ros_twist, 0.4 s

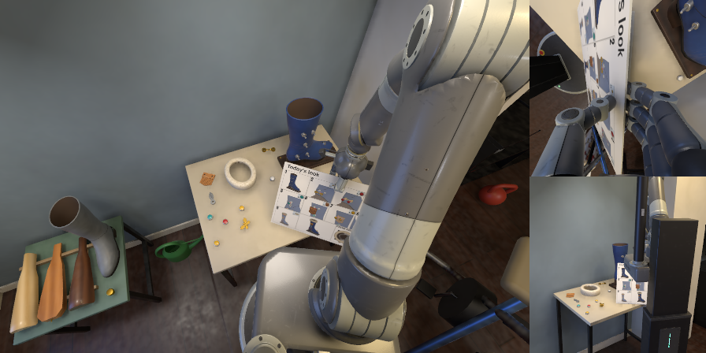R 461 -69 252, 0 0 -100, 96 -28 0, 0, tips 0 -14 175, 30 8 178, 0 9 178, -30 9 178. Base. Head 5 59. Camera 8 163 1004, 51 5 -86, 9 -100 0

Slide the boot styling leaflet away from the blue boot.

twist: {linear: {x: -0.001, y: -0.072, z: 0.001}, angular: {x: 0.00, y: 0.00, z: -0.59}}
gripper: {position: 0.000}
thumb: {thumb_x: 0.000, thumb_y: 0.000, thumb_z: 0.000}
index: {index_x: 0.000, index_y: 0.000, index_z: 0.000}
middle: {middle_x: 0.000, middle_y: 0.000, middle_z: 0.000}
ring: {ring_x: 0.000, ring_y: 0.000, ring_z: 0.000}
cmd_vel: {linear: {x: 0.000, y: 0.000}, angular: {z: 0.000}}
head: {pan: 0.00, tilt: 0.00}
